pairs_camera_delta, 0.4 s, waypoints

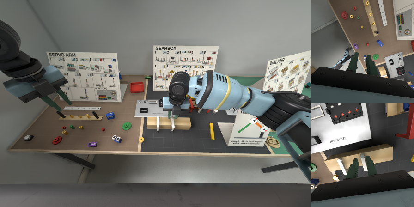R 90 65 534, 0 65 76, 100 1 -1, 24. L -328 4 367, 1 65 76, 60 -61 52, 24. Base. Head 0 49. Camera 1305, 0 -66 -76

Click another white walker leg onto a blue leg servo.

R: position x=+2 y=+12 z=+13 rotation rx=+0.0 ry=+0.6 rz=+0.4 | L: position x=+0 y=+0 z=+0 | base forward=+0 left=+0 turn_left=+0.0
